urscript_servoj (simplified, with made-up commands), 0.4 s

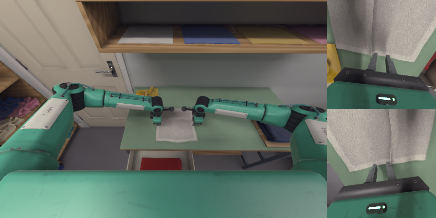R joints 66 46 -95 106 64 -73 -25, 527 -212 865, 6 0 -100, 100 0 6, 27. L joints 76 21 -108 97 70 -69 -8, 527 38 863, 5 0 -100, -100 0 -5, 25. Torso joints 743. Base. Head 0 52. Camera 132 -1 1527, 61 0 -79, 0 -100 0
right: servoj([1.1545, 0.7958, -1.6510, 1.8446, 1.1201, -1.2676, -0.4351])
right: rq_move(192)
left: servoj([1.3291, 0.3689, -1.8778, 1.6934, 1.2200, -1.2101, -0.1380])
left: rq_move(197)
set_torso([0.743])
set_base([0.000, 0.000, 0.0000])
set_head([0.0002, 0.9075])

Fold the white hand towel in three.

right: servoj([1.1719, 0.8148, -1.6436, 1.8960, 1.1310, -1.2956, -0.4136])
left: servoj([1.3536, 0.3823, -1.8734, 1.7479, 1.2285, -1.2332, -0.1063])
left: rq_move(190)
set_base([0.000, 0.000, -0.0001])
